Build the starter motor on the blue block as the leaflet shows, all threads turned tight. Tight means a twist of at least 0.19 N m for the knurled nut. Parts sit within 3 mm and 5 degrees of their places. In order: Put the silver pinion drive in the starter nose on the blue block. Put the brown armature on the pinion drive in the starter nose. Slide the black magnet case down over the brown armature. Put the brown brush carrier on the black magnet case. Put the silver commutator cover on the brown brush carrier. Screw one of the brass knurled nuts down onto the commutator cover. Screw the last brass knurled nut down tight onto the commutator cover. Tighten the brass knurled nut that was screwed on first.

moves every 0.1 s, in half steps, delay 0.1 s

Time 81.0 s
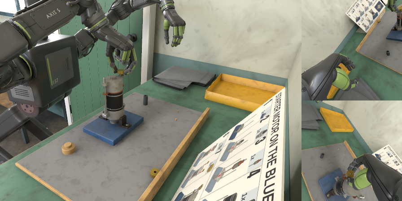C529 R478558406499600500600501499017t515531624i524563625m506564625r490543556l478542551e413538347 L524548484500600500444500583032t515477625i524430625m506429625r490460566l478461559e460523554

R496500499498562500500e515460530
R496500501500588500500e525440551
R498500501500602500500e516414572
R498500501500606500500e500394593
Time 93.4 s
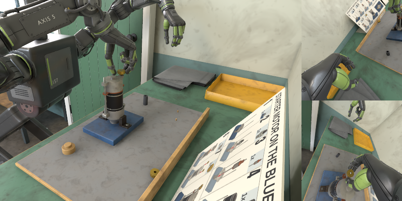C529 R477558406499600500574501567027t515526624i524568625m506568625r490541562l479538556e406537345 L524548484501600500444500583032t515477625i524430625m506429625r490460566l478461559e460523554

R500498500500400498500l500501501
R500498500500400498500
R498500500500408500500r500499501l500500501e569508545
R498500500500442500500l500500501
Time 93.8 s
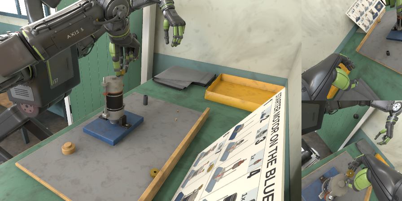C529 R478558405499600500510500600027t515526624i523568625m506568625r490541564l479539558e420542350 L524548484501600500444500583032t515477625i524430625m506429625r490460566l478461559e460523554

hold
hold
R496498499500500500500r500500501l500500501
R498498500
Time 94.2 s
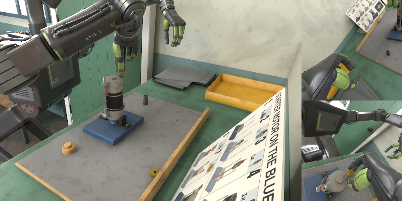C529 R478558405499600501484499599027t515526624i523568625m506568625r490540565l478539559e425542354 L524548484501600500444500583032t515477625i524430625m506429625r490460566l478461559e460523554

Rt500503500i500495500m500496500
R500498500499502498500
R498498500497506497500t500503500i500495500m500499500
R496498499499510498500t500503501i500500499m500502500
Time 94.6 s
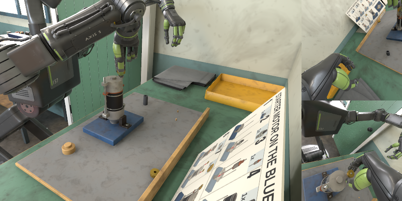C529 R478558406499600500484499599023t515528624i523565626m506566625r490540566l478539559e425542354 L524548484501600500444500583032t515477625i524430625m506429625r490460566l478461559e460523554

R498498500500518498500i500500499
R498498500500548500500t500503500m500501500
R496498499500580500500i500497500m500498500e437488462
R496496501500596498500t500507497i499495499m500495498r500500498l501501498
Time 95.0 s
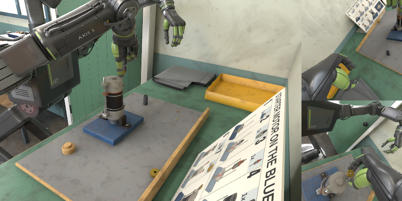C529 R478558405500600499504501600021t515530625i524566625m506568625r490540566l478539559e421542351 L524548484500600500444500583032t515477625i524430625m506429625r490460566l478461559e460523554

R496496501500598498500t501511496i499492498m500493497r500500497
R498498501502600499500t502513496i499491498m500492498l501501497e440474484
R500496502502598499500t502513496m500493498r500500497
R498496501502598499500t502511497i498493499m500495499r500500497l500500498
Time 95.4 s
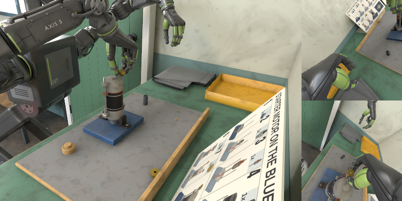C529 R477558406500600499570501572017t515533623i524564625m506566625r490540563l479540557e407537345 L524548484501600500444500583032t515477625i524430625m506429625r490460566l478461559e460523554

R500496502502600500500t501508498i498495499m500496499r500500497l500500498e480446522
R500498502500598500500r500500497l500500498
R500498502500600500500i499494498l500501498
R500498502500600500500t501509497m500497498r500501497l500501498e516430561
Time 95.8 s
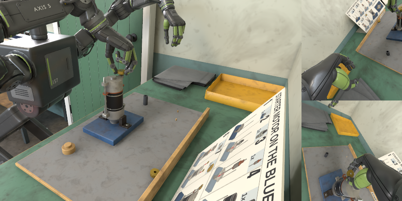C529 R477558406500600500600500506017t515532624i524564626m506565625r490540560l479540554e402526349 L524548484501600500444500583032t515477625i524430625m506429625r490460566l478461559e460523554

R500498500500600500500
R500498500500600498500i499495498m500497499l500501498
R500498500500600498500r499501499e537450585
R500496498502600500500
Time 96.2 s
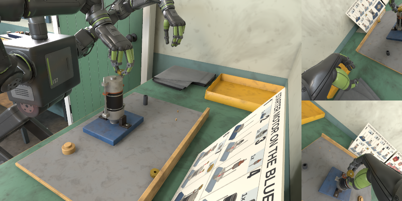C529 R478558406500600499577500436017t515532624i524563625m506565624r490541557l478541552e408512364 L524548484500600500444500583032t515477625i524430625m506429625r490460566l478461559e460523554

R500496498502592500500t501510497i499496499r500501499
R499498498500556500500t501511497r500501499e523486549
R499498498498518500500t502513496i499495498m500496498
R497496497500502498500t503514496i499494498m500495498
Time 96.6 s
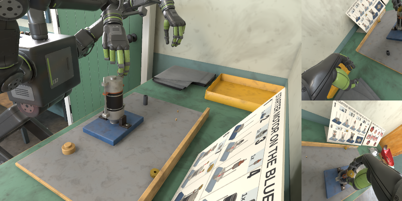C529 R478558407500600500526500403017t514532624i524563625m506565625r490542556l478542551e415506379 L524548484500600500444500583032t515477625i524430625m506429625r490460566l478461559e460523554

Rt503515495r500501500
Rt502511497i499495499m500496499
R499498498502492500500t500504499i500498500m500499500r500500499
R499498498502478500500t500499500i500501500m500501500r500499500
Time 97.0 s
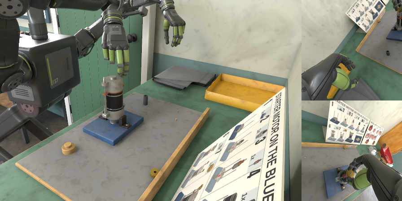C529 R478558407500600499524499403017t515532624i524563625m506565625r490543556l478542551e415506380 L524548484501600500444500583032t515477625i524430625m506429625r490460566l478461559e460523554

R497498497502446500500t500497500i500503500m500503500
R496498499500416500500
R496498499500404500500e461536421
R496498499500402500500m500500499
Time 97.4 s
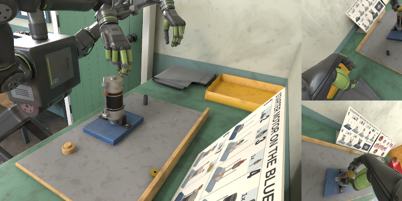C529 R478558406499600500558500419023t515529624i524565625m506567625r490542556l478542551e411509370 L524548484500600500444500583032t515477625i524430625m506429625r490460566l478461559e460523554

R494498499500402500500m500499500
R497498497500400498500t500498500i500501500m500500501r500500503l500499503e471564425
R497498497500402498500r500499504
R497498497500402500500t500498500i500502500m500501500r500497504l501498506
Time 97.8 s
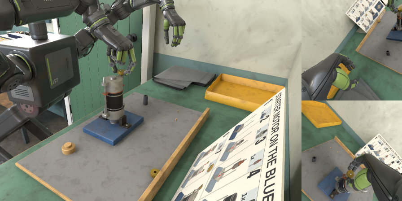C529 R478558406499600500598501480023t515528624i524566625m506567625r490542557l478541552e404521353 L524548484501600500444500583032t515477625i524430625m506429625r490460566l478461559e460523554

R497500497500402500500r500499505l500499503e501560463
R499500498500400500500t500499501r500500504l500500503
R498498500500400500500r500501503l500500502
R498498500500400498500r500500502e543536502
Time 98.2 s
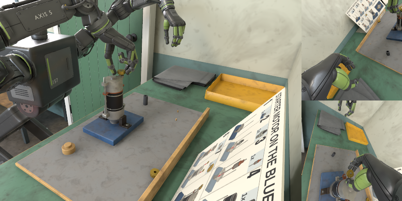C529 R478558406499600500586501551027t515526624i524568625m506568625r490540563l478540557e404534345 L524548484501600500444500583032t515477625i524430625m506429625r490460566l478461559e460523554

R499498498500402498500r500500502
R499498498500402500500l501500501
R500500500498400500500e571514538
R500500502499406498500
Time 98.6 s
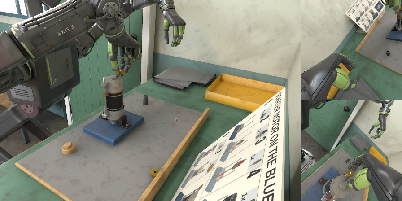C529 R478558405499600500528500596027t515526625i524568625m506568625r490540565l478540559e416541348 L524548484501600500444500583032t515477625i524430625m506429625r490460566l478461559e460523554

R498498501500442498500l500499501
R498498500500480500500
hold
hold
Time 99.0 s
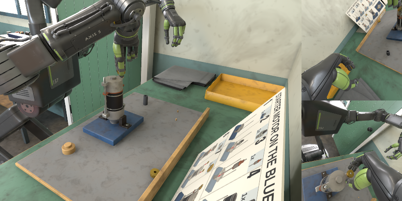C529 R478558406500600501483499599027t515526625i524568625m506568625r490540566l479539560e425542354 L524548484500600500444500583032t515477625i524430625m506429625r490460566l478461559e460523554

R498500500498504500500t500506499i500496500m500495500
R498500500498506500500
R498498500500508500500t500506500i500496500m500495500
R498498500500518500500i499495500m500501500
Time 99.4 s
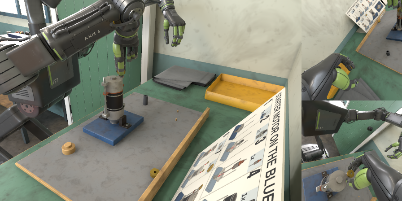C529 R478558406500600500485500599021t515530624i524566625m506566626r490540566l479539560e425542353 L524548484501600500444500583032t515477625i524430625m506429625r490460566l478461559e460523554

R496498499498550500500t501502500i499499500m500498499e459490474
R496498499498582500500t502509497i499496499m500494498r500500498l500501498
R496498499500596498500t502514495i499493498m499491497r500500497l501500497
R498498500502598499500t502514495i499492497m499490496l501500497e431482471
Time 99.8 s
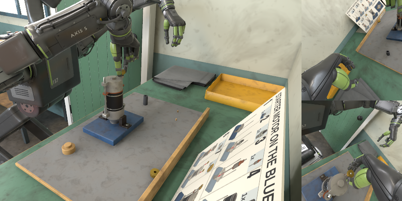C529 R478558406499600498521502598019t515532624i524564626m507566626r490540565l479539559e417540349 L524548484500600500444500583032t515477625i524430625m506429625r490460566l478461559e460523554

R498498500502598499500r500500497l501500497
R498498500500600498500t501513496r500500497
R498496501500600498500l500500498e463452510
R498496501500598498500r500500497l500500498
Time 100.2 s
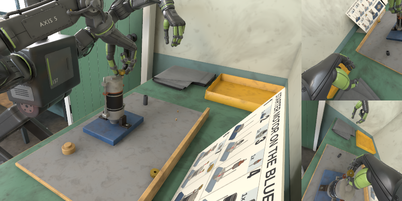C529 R477559406499600499582501558016t515533624i524564625m506565625r491540561l479539555e405535345 L524548484500600500444500583032t515477625i524430625m506429625r490460566l478461559e460523554

R500496502500600500500t500510497i498494499m500493498l500500498
R500496502500600500500t500507498i499495499m500494498r500501497l500501498e506432551
R500498500500598498500t500508497l500501498
R500498500500598498500r499501498
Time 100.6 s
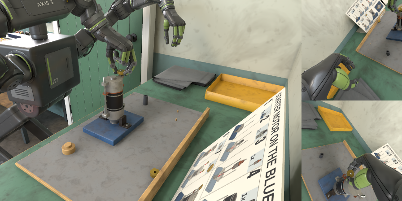C529 R478559406499600499599501487017t515532624i524564625m506565625r491540558l479540553e403522352 L524548484500600500444500583032t515477625i524430625m506429625r490460566l478461559e460523554

R500498500500600500500m500496498r499501499l500501499e532438582
R500498500500600500500
R500496500500598500500
R499498498500592500500i499497499m500496499r500502499l500501499e539474577
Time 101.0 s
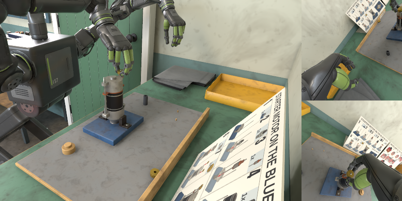C529 R478559406500600499564500423017t514531624i524563625m506564625r490542557l478541551e409509369 L524548484501600500444500583032t515477625i524430625m506429625r490460566l478461559e460523554

R499498498500558500500
Rt502511497
Rt503510498
hold
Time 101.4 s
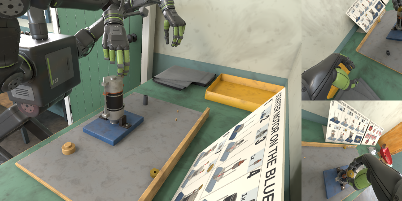C529 R478558407499600499525499403017t513531623i524563625m506564625r490543556l478542551e415506380 L524548484500600500444500583032t515477625i524430625m506429625r490460566l478461559e460523554

Rt502508498m500497499
R498498500500492498500t500503499i500499500m500499500
R497498497502480499500t499499500i500501500m500501500
R497498497502448500500t499497500i500503500m500503500
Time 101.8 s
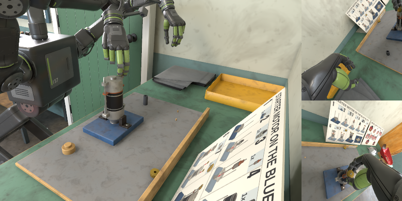C529 R478558406500600499527499404018t514531624i524563625m506564625r490543556l478542550e415506379 L524548484501600500444500583032t515477625i524430625m506429625r490460566l478461559e460523554

R496498499500416500500t499497500i500503500m500504500
R496498499500404500500e458536418
R495498497500402498500t500499500i500502500m500501500r500499502l500499501
R494498499500400498500t501499500r500498504l500499503
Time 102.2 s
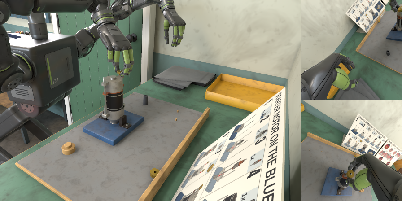C529 R478558406499600500572501431024t513527624i524566625m506568625r490543556l478542550e408511366 L524548484500600500444500583032t515477625i524430625m506429625r490460566l478461559e460523554

R496498499500402500500t501498500r500497505l501498506e472562429
R499500498500402500500t501498500r500499506l500499504
R497498497500402500500m501500500
R497498497500402500500i500501500r500501503l500500502e501558463
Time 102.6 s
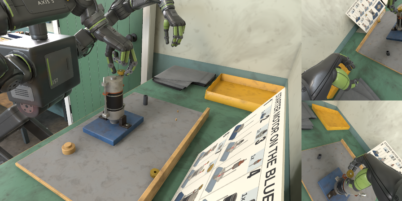C529 R478559406499600500600501499027t514526624i524567625m506568625r490540561l478540556e402525350 L524548484501600500444500583032t515477625i524430625m506429625r490460566l478461559e460523554

R499498498500402500500r500500502
R499498498500402498500r500500502
R499500498500400498500l501500502
R498500500500400500500r500499501e554524515
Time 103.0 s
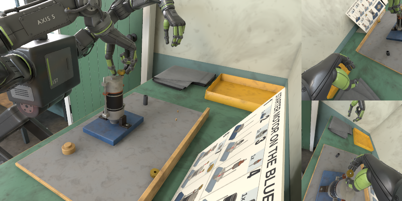C529 R478558406499600500575500567028t514525624i524568625m507568625r490541565l478540557e406536345 L524548484501600500444500583032t515477625i524430625m506429625r490460566l478461559e460523554

R498500500498400500500
R500498500499402498500t500499501l500499501
R500498500500408498500
R498500500500442500500e542500531
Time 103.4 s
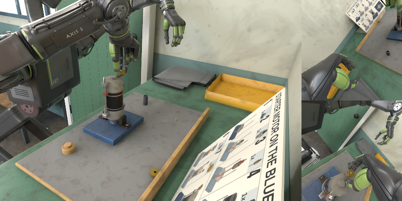C529 R478558405500600500509500600028t515525624i524568625m507568625r490540566l479540559e419541350 L524548484501600500444500583032t515477625i524430625m506429625r490460566l478461559e460523554

hold
hold
hold
Rt500507500i499496500m500495500
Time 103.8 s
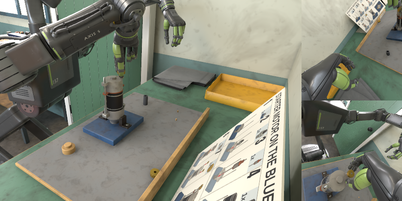C529 R478559405499600500484500599028t515525625i524568625m507568625r490540566l478539560e425541353 L524548484501600500444500583032t515477625i524430625m506429625r490460566l478461559e460523554

R500498500499504498500m500499500
R500496500499510498500t500507499i500496500
R498498500500520500500t500501499i500501500m500498499
R496498499500550500500t501506498i500497499m499495498l501500499
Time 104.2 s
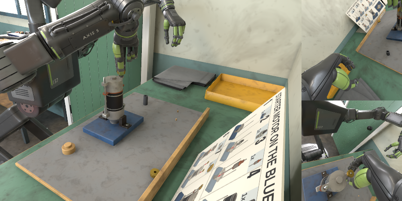C529 R478558405500600500487500599020t515531625i524566625m507567626r490540566l478539560e424541353 L524548484501600500444500583032t515477625i524430625m506429625r490460566l478461559e460523554

R496498499500580500500t502513496i499494498m499492498r500500497l501500497
R496496501500596498500t502516496i499492498m499492498e428484464
R496496501502598499500t502516495i498491498m500492497r500500497l501500497
R496496501502598499500r500500497l501500497
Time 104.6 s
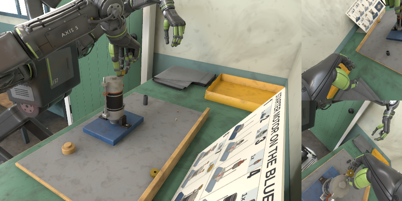C529 R478559405500600499539501592018t515533624i524566625m506565625r490540564l479539557e413539347 L524548484500600500444500583032t515477625i524430625m506429625r490460566l478461559e460523554

R498496501500598498500m500492497r500500497e451462497
R497496503500600500500r500500497l500500498
R499496504502600500500t502512496i499492498m500494498r500500497l500500498
R499496504502600499500t502510497l500501498e493438537
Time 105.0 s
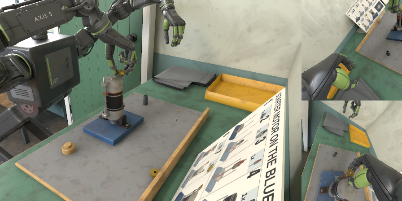C529 R477559406500600499591501542017t515533624i524566625m506565625r490540560l479539554e402532346 L524548484501600500444500583032t515477625i524430625m506429625r490460566l478461559e460523554

R500496502500598498500i499494498m500495498r500501498
R500496502500598500500t502512496i499494498l500501499e516430563
R500496502502600500500t501511497l500501499
R501496502500600500500r499501499e533438584
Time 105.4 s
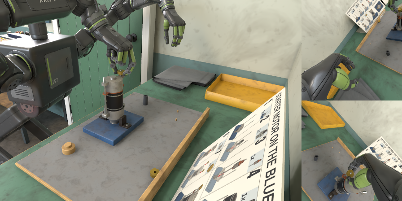C529 R478559406500600500595500470018t515532624i524565625m506565625r491540558l479540552e403518356 L524548484500600500444500583032t515477625i524430625m506429625r490460566l478461559e460523554

R502496500500600500500t502513496l500501499
R500496500500600498500t502516495i499493498m500494498r500501499
R500498498500592498500t503518495i499493498r500502499e539474579
R500498498500558500500
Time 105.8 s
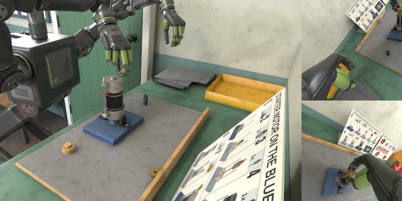C529 R478558406500600500549500413018t514531624i524564625m506565625r490541557l478541551e411507373 L524548484501600500444500583032t515477625i524430625m506429625r490460566l478461559e460523554

hold
Rt504517494m499493497
R499498498502500500500
R499498498502498500500t503513496i499495499m500495498
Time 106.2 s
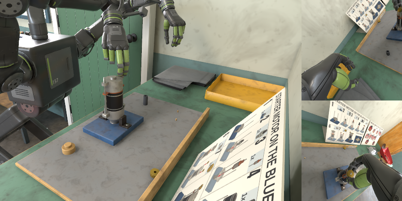C529 R478558407500600499525499403018t514532624i524564625m507565625r490543556l478541551e414505380 L524548484501600500444500583032t515477625i524430625m506429625r490460566l478461559e460523554

R499498498504492501500t501504499i500498499m500498499
R499498498504480501500t500499500i500501500m501501500
R499498498504448501500t500497500i500503500m500504500
R496498499502416500500t500496500i500505500m500505500e464524428
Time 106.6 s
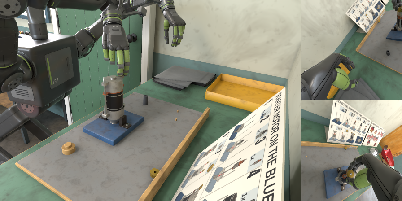C529 R478558406500600500531500405020t514530625i524565625m506565625r490543556l478541551e414506378 L524548484501600500444500583032t515477625i524430625m506429625r490460566l478461559e460523554

R495498497502402500500i500503500
R494498499500402500500t500496500i500499500m500501500r500499502l500499501
R496500499500402498500t501498500i500499500m500499500r500497503l501497503e466556420
R496498499502402499500r500498506l500498505
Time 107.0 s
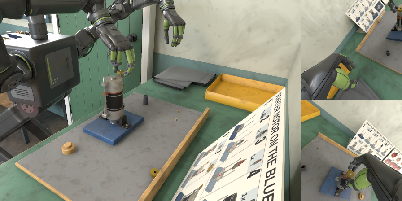C529 R478558406499600501584502446028t514526624i524568625m506570625r490542556l478541551e406514361 L524548484501600500444500583032t515477625i524430625m506429625r490460566l478461559e460523554

R497498497502400499500i500501500
R497498495500400498500r500500503l500500502e489566450
R497498497500402498500r500500502l501500502
R496498499500402498500r500500502
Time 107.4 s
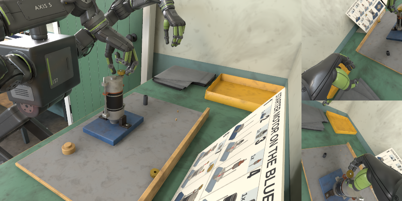C529 R478558406499600501599501517028t515525624i524568625m506568625r490540562l478539556e402528348 L524548484501600500444500583032t515477625i524430625m506429625r490460566l478461559e460523554

R499500498500402500500r500500502l501500502
R500500498500400500500r500500502l500500502e545534503
R500498500500400498500r500500502
R498498500500402498500l500500501
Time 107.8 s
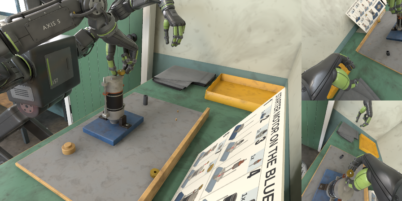C529 R478558406498600501561500579028t515525624i524568625m506568625r490540565l479539558e408538345 L524548484501600500444500583032t515477625i524430625m506429625r490460566l478461559e460523554

R498500500500402498500e573512538
R500500500500406498500
R500498500500442498500
R498498500500480500500
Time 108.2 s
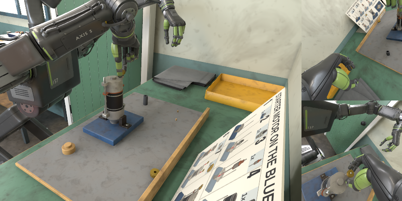C529 R478558405499600501492499600028t515525624i524568625m506568625r490540566l479539559e423541352 L524548484501600500444500583032t515477625i524430625m506429625r490460566l478461559e460523554

hold
R496498499
Rt500505500i500496500m500496500
R498500500497502497500
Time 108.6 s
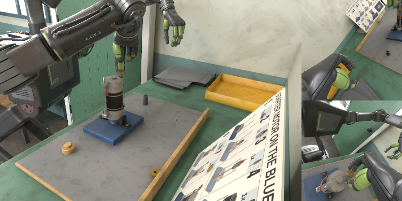C529 R478558405499600501483498599028t515525624i524568625m506568625r490540566l479539559e425542354 L523548484501600500444500583032t515477625i524430625m506429625r490460566l478461559e460523554

R498500501497506497500t500505500i500496500m500498500
R498498500499510498500t500505500i500501500m500501500
R497498497499518498500t500503499i500499500m500498499
R496498499500548500500t501508497i499496499m500494498r500500498l500501498e461492474
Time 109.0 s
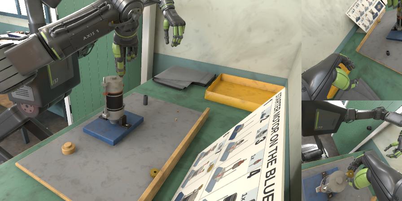C529 R478558406500600500487500599020t515530625i524565625m506567625r490540566l479539559e424541353 L524548484501600500444500583032t515477625i524430625m506429625r490460566l478461559e460523554

R496498501500582500500t501509497i499494499m499492498r500500497l501500497
R496498499500596498500t502509497i499494498m499493498r500500497l501501497
R496496499502598499500t502511497i499494498m500493498r500500497l501501497e432480473
R498496501502600499500t502512496i499493498m500492497r500500497
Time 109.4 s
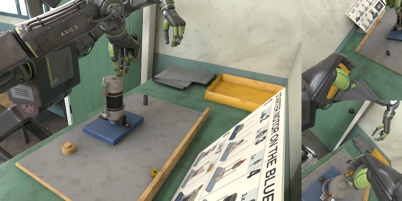C529 R478559406500600499538501593017t515533624i524564625m506566625r490540563l479539557e413540346 L524548484500600500444500583032t515477625i524430625m506429625r490460566l478461559e460523554

R498496501500602498500t502512496i498492498r500500497l500500498
R498496501500600498500r500500497l500500498e463452510
R498496501500598498500l500500498
R500496502502598499500t501512496r500501497l500501498
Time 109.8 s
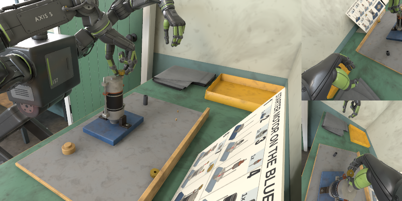C529 R477559406500600499591501542016t515533623i524564625m506565625r490540560l479540554e402532346 L524548484500600500444500583032t515477625i524430625m506429625r490460566l478461559e460523554

R500496502502600500500e506434551
R500496500502600500500
R500496500500600498500t501513496r499501499l500501499e523432575
R500496500500600498500
